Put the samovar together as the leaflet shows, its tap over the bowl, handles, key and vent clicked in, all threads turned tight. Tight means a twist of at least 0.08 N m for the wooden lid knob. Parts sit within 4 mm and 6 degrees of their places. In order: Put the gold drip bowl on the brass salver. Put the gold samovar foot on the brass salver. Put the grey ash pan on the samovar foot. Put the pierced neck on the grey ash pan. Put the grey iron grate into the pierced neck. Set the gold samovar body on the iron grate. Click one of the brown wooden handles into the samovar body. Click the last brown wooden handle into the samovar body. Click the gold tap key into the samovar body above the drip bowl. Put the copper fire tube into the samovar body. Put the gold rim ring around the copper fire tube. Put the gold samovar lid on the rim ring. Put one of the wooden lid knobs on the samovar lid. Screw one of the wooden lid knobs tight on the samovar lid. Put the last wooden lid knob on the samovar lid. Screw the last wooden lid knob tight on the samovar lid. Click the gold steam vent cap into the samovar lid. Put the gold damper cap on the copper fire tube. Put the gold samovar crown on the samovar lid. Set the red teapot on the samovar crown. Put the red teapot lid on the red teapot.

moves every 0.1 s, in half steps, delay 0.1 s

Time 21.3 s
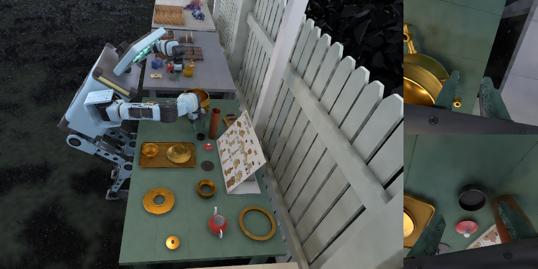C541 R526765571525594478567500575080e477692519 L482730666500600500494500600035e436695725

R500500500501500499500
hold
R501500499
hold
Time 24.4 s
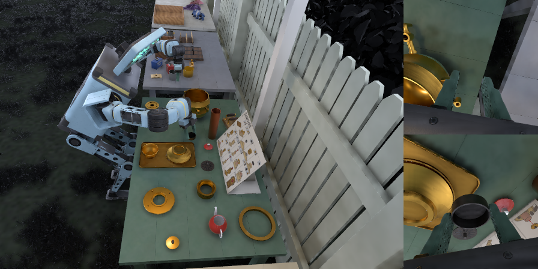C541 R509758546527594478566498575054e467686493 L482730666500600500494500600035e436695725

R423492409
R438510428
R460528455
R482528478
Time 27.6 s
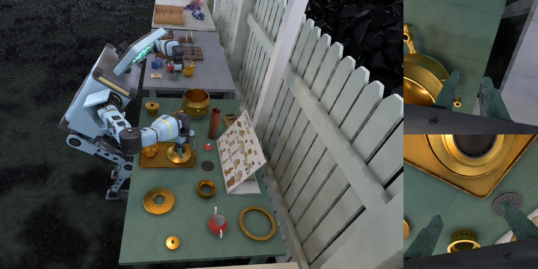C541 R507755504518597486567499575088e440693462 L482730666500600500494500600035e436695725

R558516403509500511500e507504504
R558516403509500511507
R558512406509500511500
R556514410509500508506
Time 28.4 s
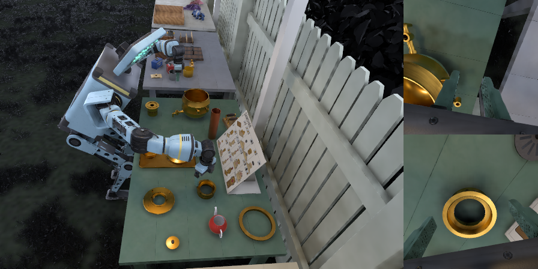C541 R528760466503600498566499575110e450698469 L482730666500600500494500600035e436695725

R517504473
R507502490
hold
R501500501500500500500
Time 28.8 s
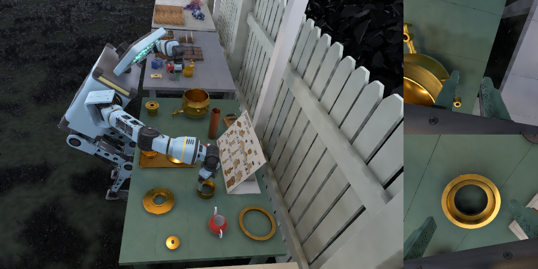C541 R532761460501600500566500575110e457700476 L482730666500600500494500600035e436695725

hold
hold
R500522500
R499542499
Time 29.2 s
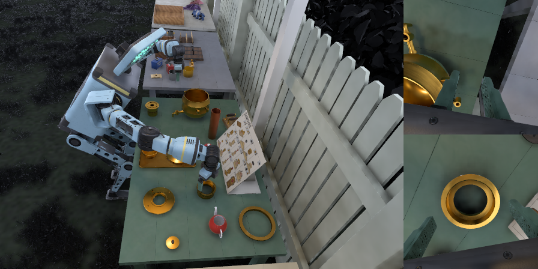C541 R533762460501600500566499575110e457700476 L482730666500600500494500600035e436695725

R500548500
R500542500
R499534501
R499524501
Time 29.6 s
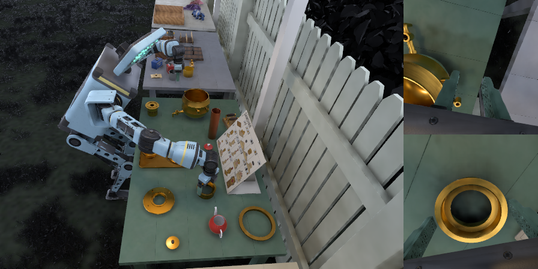C541 R532772460500600500566500575110e458705476 L482730666500600500494500600035e436695725

R500514500
hold
hold
hold
R500500500500500500460
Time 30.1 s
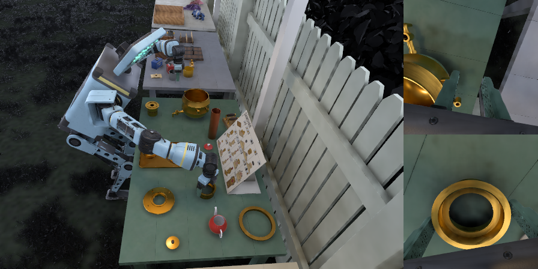C541 R532774460501600500566500575110e458706476 L482730666500600500494500600035e436695725

R500500500500500500460
R500500500500500500460
R500500500500500500490
R497484503500500500490
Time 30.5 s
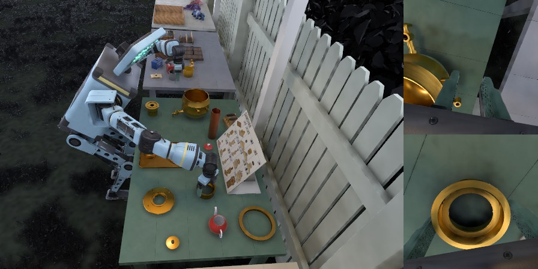C541 R532774460501600500566500575104e458706476 L482730666500600500494500600035e436695725

R493458510500500500490
R484440526e475458474
R470440549
R460446566
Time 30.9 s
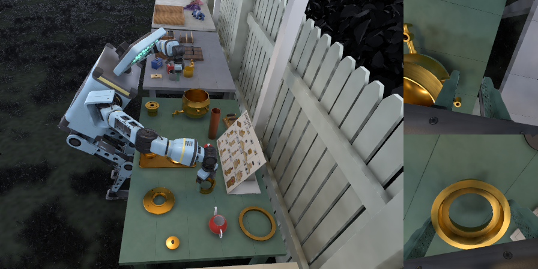C541 R530765464501600500566499575104e455701473 L482730666500600500494500600035e436695725

R450456579
R445464591
R441468598
R440472600e475486485
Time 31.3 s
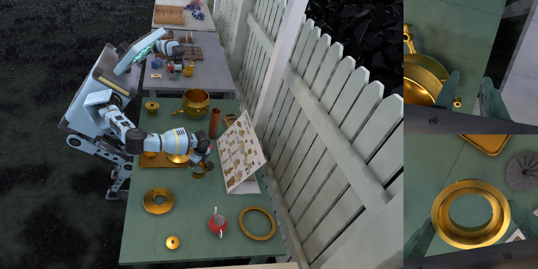C541 R519756483501600500566499575104e445695465 L482730666500600500494500600035e436695725

R440474600e489482495
R441476601e493482499
R441478601
R440482600
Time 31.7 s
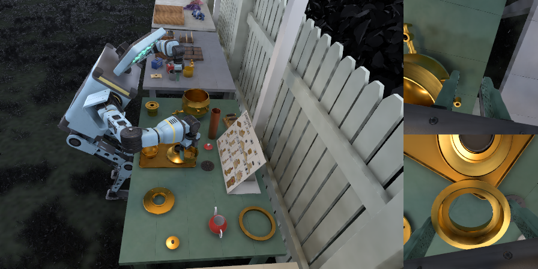C541 R506751505501600500566499575104e441692463 L482730666500600500494500600035e436695725

R442492597
R449506587
R467522559
R483530533e515500511
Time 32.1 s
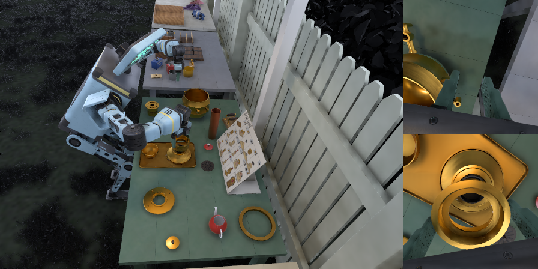C541 R494750525501600501566499575104e444690465 L482730666500600500494500600035e436695725

R493520513
hold
hold
R500502500
R501514499
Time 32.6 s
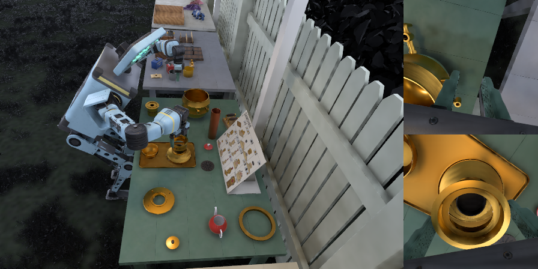C541 R493754527500600501566499575104e446690467 L482730666500600500494500600035e436695725

R501528499
R500532500501500501500
R499528501
R500522500
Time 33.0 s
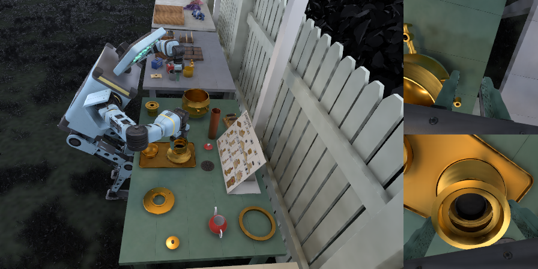C541 R493759527500600502566499575104e446692467 L482730666500600500494500600035e436695725

R500516500
R500508500
hold
hold
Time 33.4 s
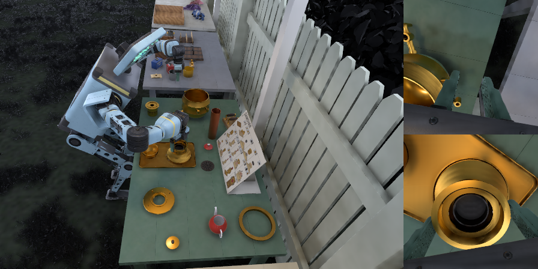C541 R493762527500600502566499575104e447694467 L482730666500600500494500600035e436695725

R500502500500500500510
hold
hold
hold
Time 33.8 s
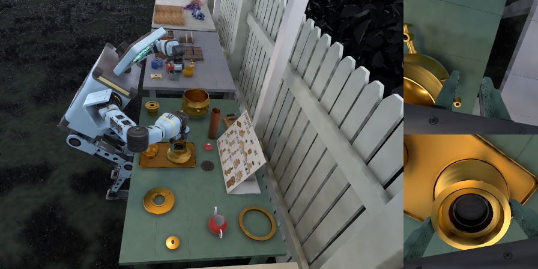C541 R493763527500600502566499575110e447694467 L482730666500600500494500600035e436695725

R500484500
R503456500
R522446491500500500493
R556458476e507480510
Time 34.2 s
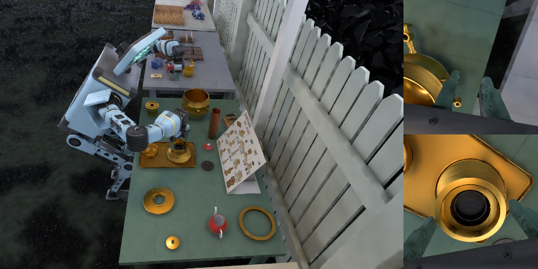C541 R494757527500600502566499575109e446692467 L482730666500600500494500600035e436695725

R578484466500500500475e520488519
R585510462e529502525
R589530460499500499470e536514529
R595540457e541516535
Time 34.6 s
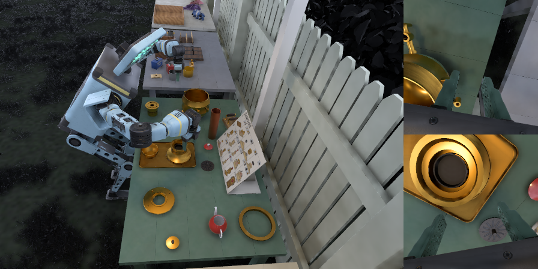C541 R508754520500600502566499575078e450690470 L482730666500600500494500600035e436695725

R598544457499500499478
R593546459
R578536466499500499489
R557530474
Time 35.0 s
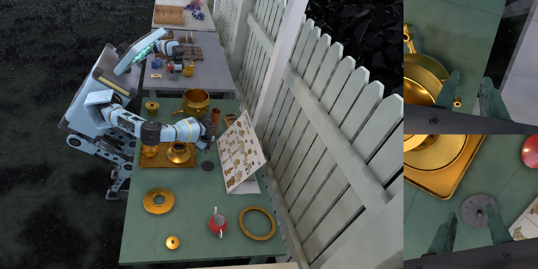C541 R531764510500600501567500575035e460695479 L482730666500600500494500600035e436695725

R536518485
hold
hold
hold
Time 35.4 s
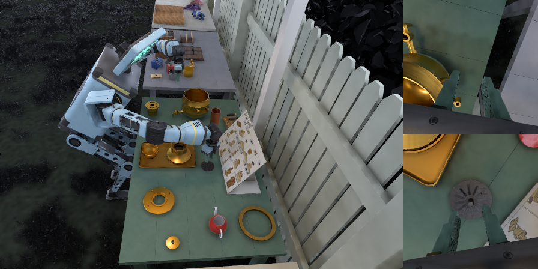C541 R537767507500600500566500575033e465699485 L482730666500600500494500600035e436695725

hold
R501522499
R501542499
R500548500
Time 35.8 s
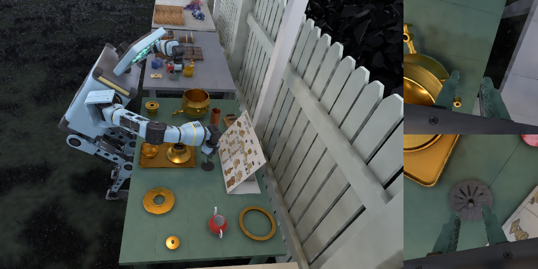C541 R537768507500600500566500575033e465699485 L482730666500600500494500600035e436695725

R500542500
R500534500
R500526500499500499500
R500514500
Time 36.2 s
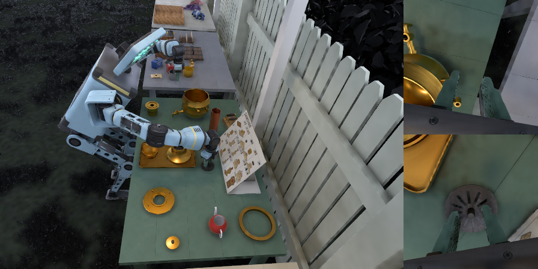C541 R537778507500600500567500575033e466704486 L482730666500600500494500600035e436695725

hold
hold
R500500500500500500466
hold
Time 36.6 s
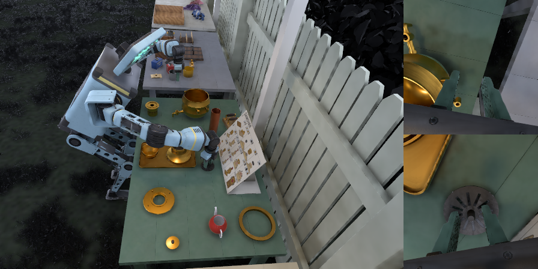C541 R537780507501600499566500575031e466705486 L482730666500600500494500600035e436695725

hold
hold
R500494500
R499468501
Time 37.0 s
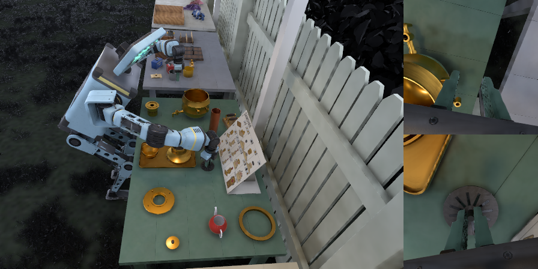C541 R537780507501600499566500575011e466705486 L482730666500600500494500600035e436695725

R493434504
R475406512e479448475
R454398520e469438466
R429408529
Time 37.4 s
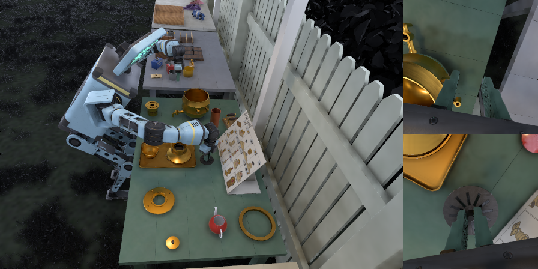C541 R535767508501600500567500575011e463698483 L482730666500600500494500600035e436695725

R409426538
R395448544
R388466549
R387484550
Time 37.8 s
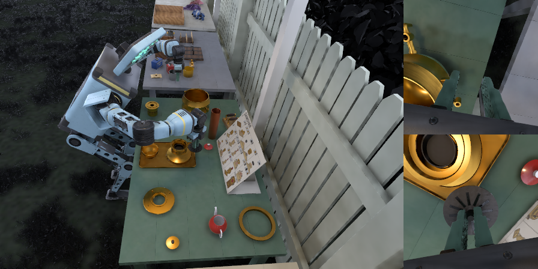C541 R517751516501600500566499575011e453689473 L482730666500600500494500600035e436695725

R394498546e470492477
R423518532
R458532518
R482526508
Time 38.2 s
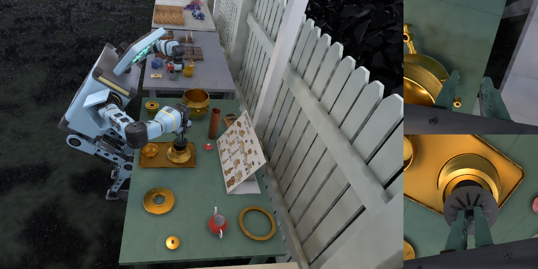C541 R494751526501600500566499575011e446688467 L482730666500600500494500600035e436695725

hold
hold
hold
R500512500
R501526501
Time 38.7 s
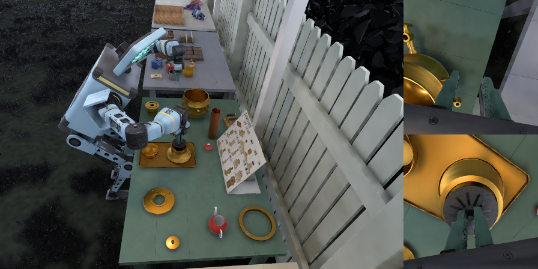C541 R493753527500600500567499575011e446689467 L482730666500600500494500600035e436695725

R501528501
R500522500
R500518500
R500514500
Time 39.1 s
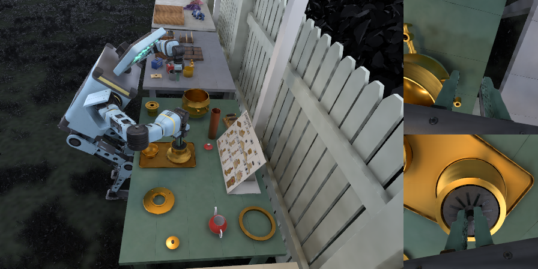C541 R493759527500600500566500575011e447692467 L482730666500600500494500600035e436695725

R500508500
hold
hold
R500502500499500499515
hold
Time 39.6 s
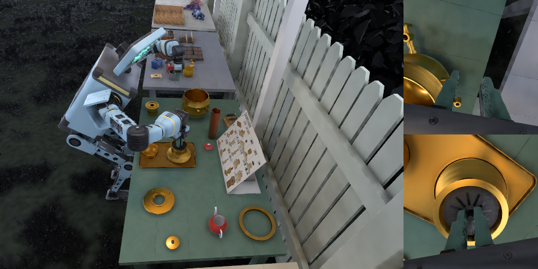C541 R493761527500600500566500575011e447692467 L482730666500600500494500600035e436695725

R500502500500500500500
hold
R500484500 L515500495500506500500
R500456503 L542500487500516500500
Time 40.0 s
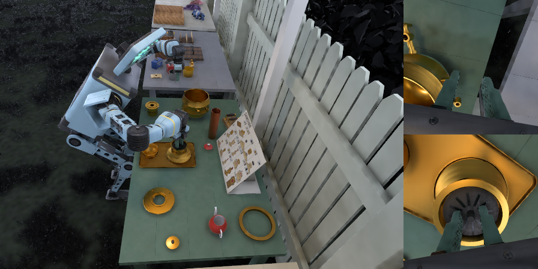C541 R493761527501600500566500575026e447692467 L482730666500600500494500600035e436695725

R504436523e507470512 L570500481500528500500
R509428555e529458536 L593500474500536500500
R514434584500498500503e547454558 L607500471500542500500
R516452603500496500500e558462573 L611500469500544500500
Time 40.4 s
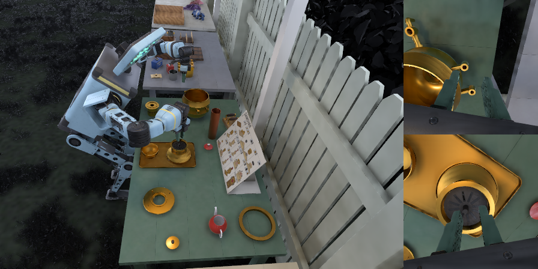C541 R494748533501600500566499575026e449686471 L496730661500600500513500599035e445694717

R515466610501494501500e559468583 L609500468500544497500
R515474613501492501500e557474589 L606500468500542497500
R517480614500494500500e551480592 L588500476500534497500
R517482614500496500500e547486599 L566500482500526497500
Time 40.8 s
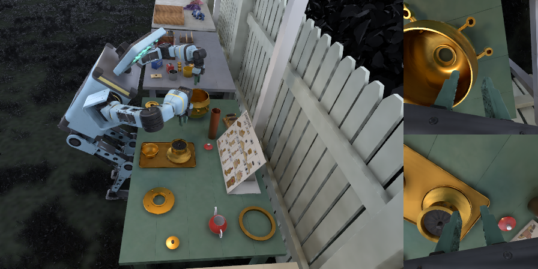C541 R498740557500600500563499578029e462679489 L520730655499600500545501590035e459693699

R517480614500494500503e539486602 L541500489501516499500
R517480614501494499500e530488602 L517500497501506499500
R517480614501496499500e525494605 L503498500
R515480613501496499500e518496607
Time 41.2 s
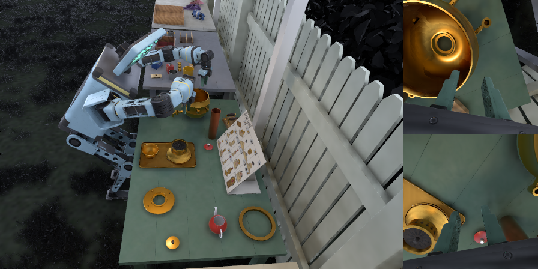C541 R501736579500600500560500580032e471676512 L529730652499600500556500583035e464692689

R515480613501494499500e509498607
R516482608501494499500e502502609
R514486590500496500503e496504598
R511488568
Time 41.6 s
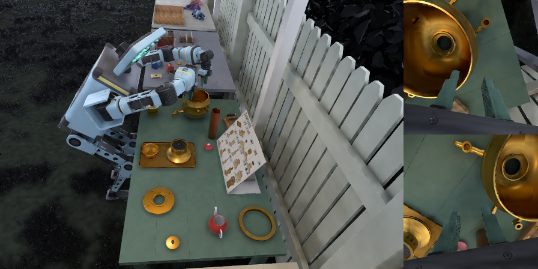C541 R505731606501600500557499582032e474676536 L529730652500600500556500583035e464692689

R506492541501498499500
hold
R501500501
hold
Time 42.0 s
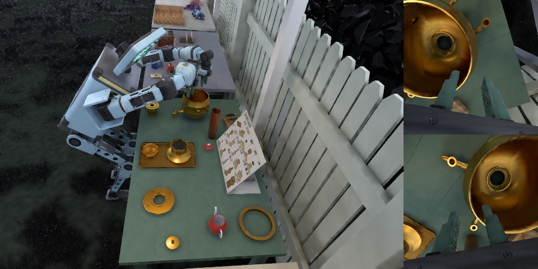C541 R506729616501600500556499583035e472676547 L529730652500600500556500583035e464692689

hold
hold
hold
R500520500 L500522500
R500542500 L500542500
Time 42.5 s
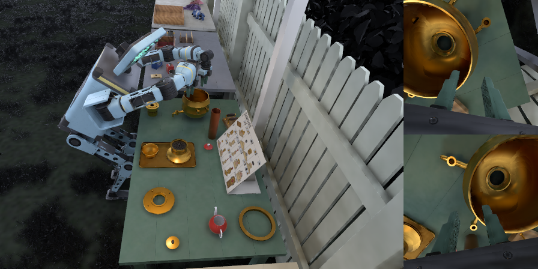C541 R507729616501600500556499583035e472676547 L529730652500600500556500583035e464692689

R500548500 L501550499500502500500
R501542499 L500544500
R500534500 L500536500
R500524500 L500524500
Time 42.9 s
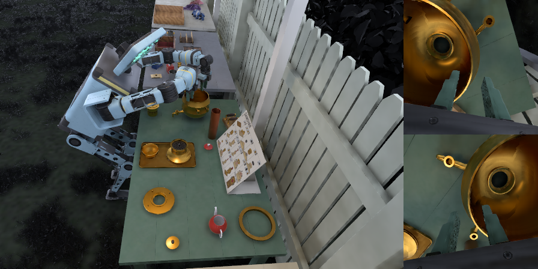C541 R507737616501600500556499583035e474681546 L529738652500600500556500583035e464697691

R500514500 L500514500
L500504500
hold
hold
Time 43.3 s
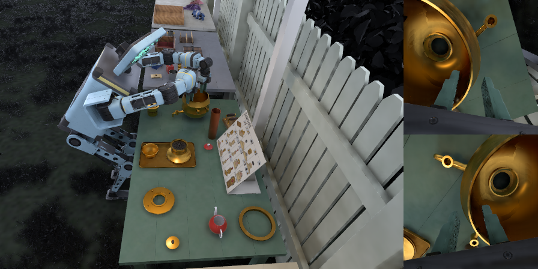C541 R507742616501600500556499583035e475683546 L529743652500600500556500583035e464699691

R500498500501500501465 L500500500500500500465
hold
R500500500
hold
hold
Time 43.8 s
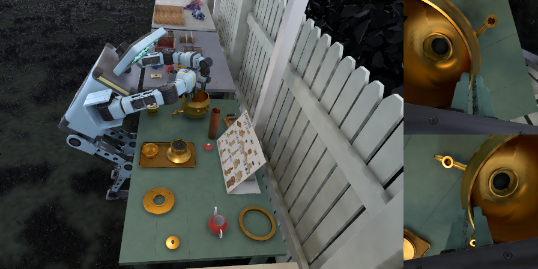C541 R507742616500600501556499583004e475683546 L529743652500600500556500583003e464699691

hold
R499490499 L501488501
R499468499497500500500 L500468500
R496440496 L496438499e500466494
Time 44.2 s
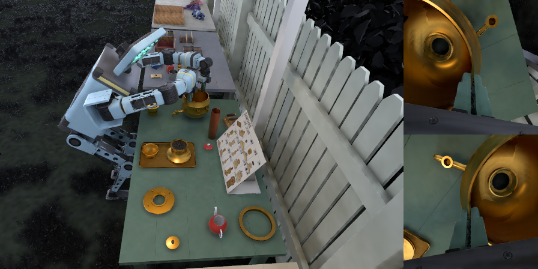C541 R507741616501600501556499583003e475683546 L529742652499600500556500583003e464699691

R487418493e486456498 L489414495e497452494
R478406488e483448489 L481402491e496450493
R475404485e481448485 L477398487e491448492
R470412483e482456484 L471408487e487444496
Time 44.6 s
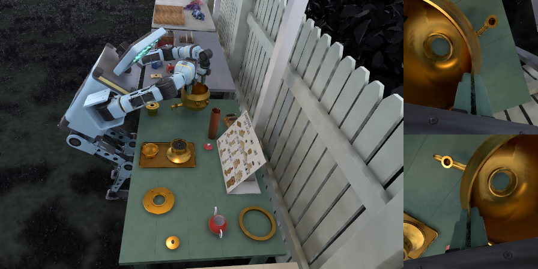C541 R504724615501600501556499583003e472674545 L527725650500600500556500583003e463691690

R468412481e480456484 L468408484e481432496
R465414479e480456481 L465410481e479436494
R463420479e480458481 L463416481e481448494
R465446481 L467442483e489468498
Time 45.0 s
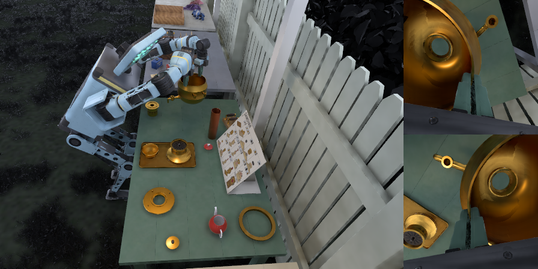C541 R498708612501600501556499583003e468665541 L521709647500600500556500583003e460678688

R475486485 L477482489e490488507
R487508491 L487504493
hold
L499496501
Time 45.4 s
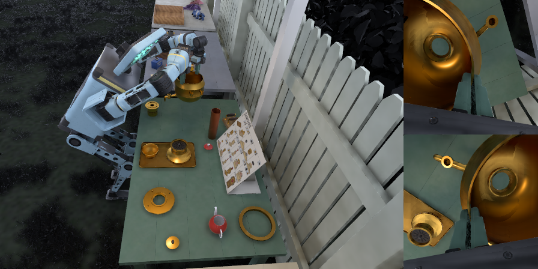C541 R493703609501600501556498583003e466661537 L516704644500600500556500583003e458675689

R496496499
hold
B500499500
B499496500
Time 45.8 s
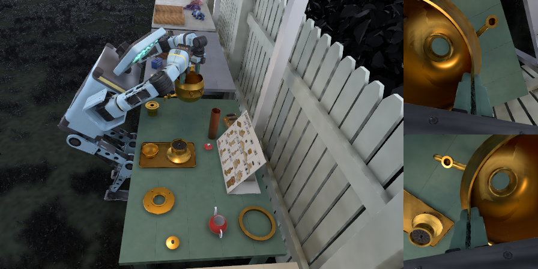C541 R492703609501600501556498583003e466661537 L515704644500600500556500583003e458675689

L499494501 B498492500
B497488500
B497484500
B496480501
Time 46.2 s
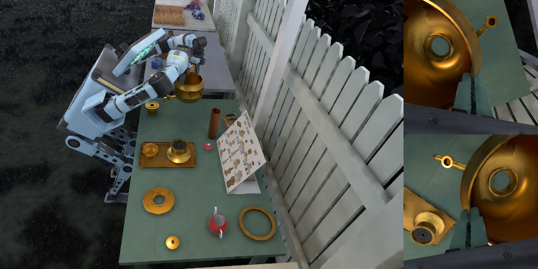C541 R492703606501600501556499583003e466661534 L515704641499600500556500583003e458675686

B495477501
B494473501
R497496497 B494470500
B493468500
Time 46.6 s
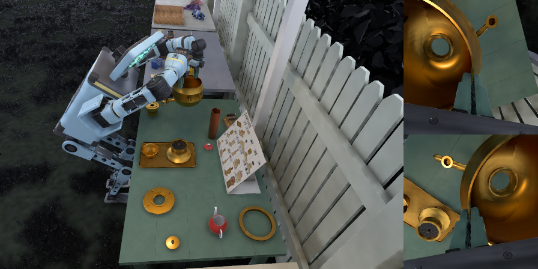C541 R490703594501600501556499583003e465661524 L513704629499600500556500583003e456675676

B493467501
B492465501
B492464501
B492463501
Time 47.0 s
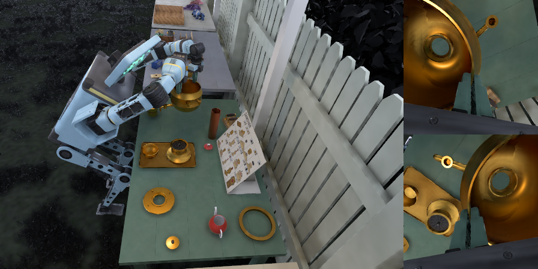C541 R488703579501600501556499583003e463661509 L511704614499600500556500583003e454675662

B492462501
B492462500
B492463500
B492465501
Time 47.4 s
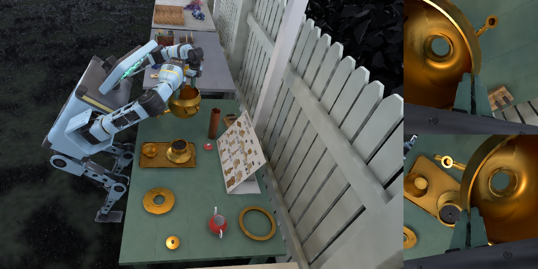C541 R486703562501600501555499583003e460661492 L508704598500600500556500583003e451675645

B493466501
B493468501
B494471501
B494473500
